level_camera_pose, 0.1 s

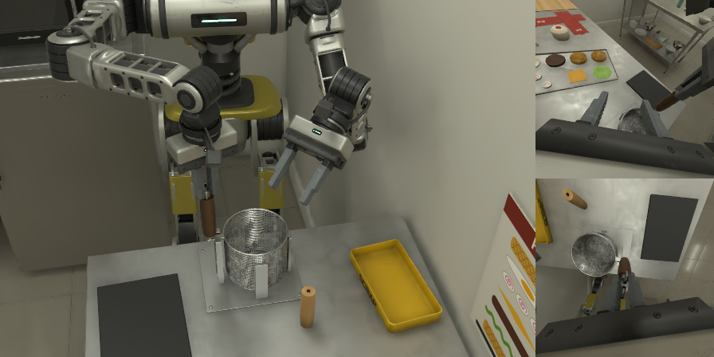R -110 796 892, 0 100 -1, -86 0 -52, 14. L 39 773 864, -51 58 -64, -78 0 62, 57. Camera 1891, 0 65 76, 100 0 0
R473699473500600499414500448014 L510693466449558436422500562057

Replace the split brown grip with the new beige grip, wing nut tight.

R472699473500600500452500412000
